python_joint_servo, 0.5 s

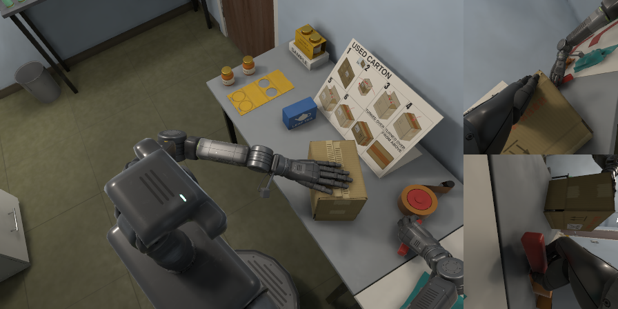R joints 28 33 -18 62 92 -61 -136, 564 -290 31, 71 14 -69, -20 98 0, 16, tips 15 30 124, 22 60 126, 4 61 126, -12 61 122, -28 56 109. L joints 35 37 -60 114 35 -34 14, 423 -9 143, 27 -37 -89, -52 72 -46, 28, tips 51 -105 74, 27 -143 97, 4 -153 102, -18 -145 98, -40 -124 84. Torso joints 357. Base. Camera 36 -223 1123, 25 45 -86, 73 -67 -14
right.servo_j([0.488, 0.578, -0.315, 1.083, 1.602, -1.073, -2.381])
right.gripper.move(0.016)
right.move_thumb(0.015, 0.030, 0.124)
right.move_index(0.022, 0.060, 0.126)
right.move_middle(0.004, 0.061, 0.126)
right.move_ring(-0.012, 0.061, 0.122)
right.move_little(-0.028, 0.056, 0.109)
left.servo_j([0.609, 0.650, -1.046, 1.994, 0.615, -0.596, 0.249])
left.gripper.move(0.028)
left.move_thumb(0.051, -0.105, 0.074)
left.move_index(0.027, -0.143, 0.097)
left.move_middle(0.004, -0.153, 0.102)
left.move_ring(-0.018, -0.145, 0.098)
left.move_little(-0.040, -0.124, 0.084)
torso.move(0.357)
base.move(0.000, 0.000, 0.000)

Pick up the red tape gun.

right.servo_j([0.441, 0.657, -0.252, 1.319, 1.614, -1.062, -2.273])
right.gripper.move(0.001)
right.move_thumb(0.018, 0.059, 0.113)
right.move_index(0.020, 0.042, 0.119)
right.move_middle(0.005, 0.051, 0.121)
right.move_ring(-0.012, 0.057, 0.121)
right.move_little(-0.027, 0.057, 0.109)
left.servo_j([0.613, 0.649, -1.055, 1.987, 0.620, -0.613, 0.245])
left.move_thumb(0.052, -0.104, 0.075)
left.move_index(0.027, -0.142, 0.099)
left.move_middle(0.004, -0.152, 0.104)
left.move_ring(-0.018, -0.146, 0.097)
left.move_little(-0.040, -0.123, 0.085)
